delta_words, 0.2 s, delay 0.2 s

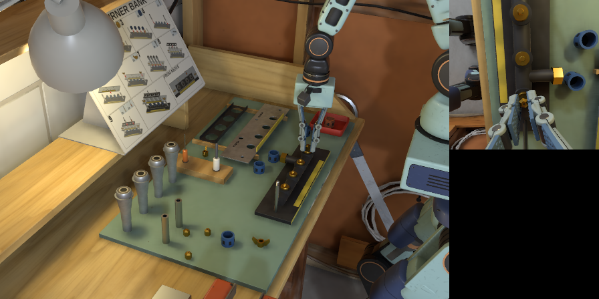R 232 755 1247, 0 100 1, -98 0 20, 12. Base. Camera 835, 1 53 85, 100 -2 0

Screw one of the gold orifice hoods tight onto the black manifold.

R right 0 cw 52 close 12 B500500500
